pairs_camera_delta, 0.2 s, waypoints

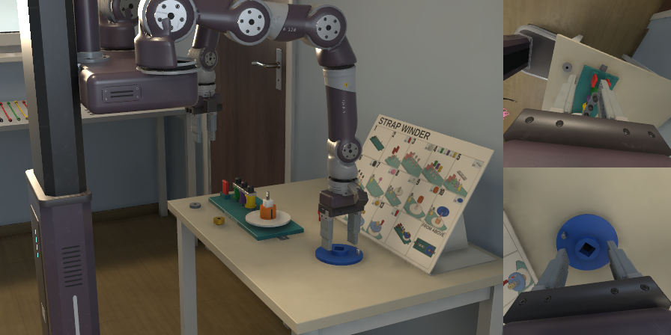R 203 169 1568, -1 96 28, -86 13 -49, 64. L -134 -87 1919, 0 96 28, 81 -16 56, 37. Base. Camera 629, 0 -96 -28

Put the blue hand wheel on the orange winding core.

R: position x=+0 y=+13 z=+4 rotation rx=+0.2 ry=+0.1 rz=-0.2 | L: position x=+0 y=+0 z=+0 rotation rx=+0.1 ry=+0.1 rz=+0.3 | base forward=+0 left=+0 turn_left=+0.0
